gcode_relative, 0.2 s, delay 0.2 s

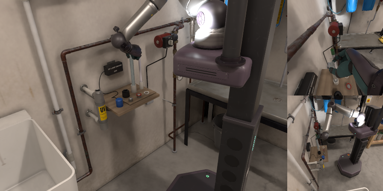R 583 -135 248, 57 -33 -75, -48 -87 2, 3, tips 20 32 125, 21 64 126, 6 36 72, -9 33 67, -19 33 62. Base. Camera -236 842 663, 54 -70 -47, -81 -58 -6

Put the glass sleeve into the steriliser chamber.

G91 G1 X0.2 Y-0.1 Z12.8 A0.0 B0.0 C0.0 S0.0
